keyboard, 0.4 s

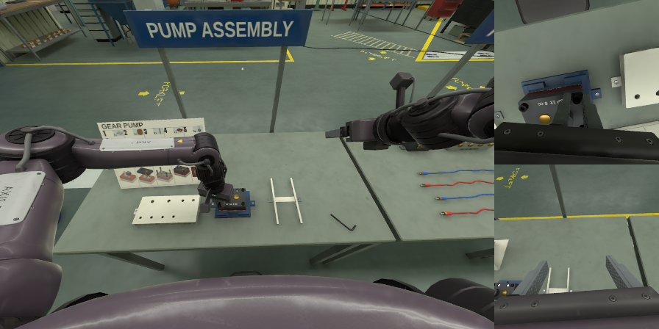R 280 308 357, -8 71 70, 99 0 12, 92. L -106 590 279, 0 100 -1, -97 0 24, 18. Base. Camera 675, 0 78 62, 100 0 0

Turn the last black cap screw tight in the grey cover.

L> x18
